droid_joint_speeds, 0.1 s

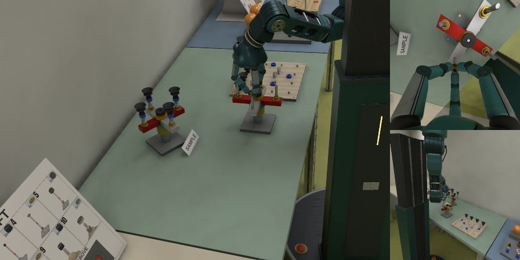R joints -120 7 110 -26 -86 -143, -68 351 172, 0 0 -100, -22 -98 0, 12, tips 0 -14 152, 11 7 152, -13 8 152. Torso joints 813. Base. Camera -1213 316 877, 79 15 -59, 10 -99 -12

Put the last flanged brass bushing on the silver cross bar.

[0.00, -0.04, -0.06, 0.00, 0.09, 0.04, 1.00, 0.000, 0.000, 0.000, 0.000, 0.000, 0.000, 0.000, 0.000, 0.000, 0.000, 0.000, 0.000, 0.00]
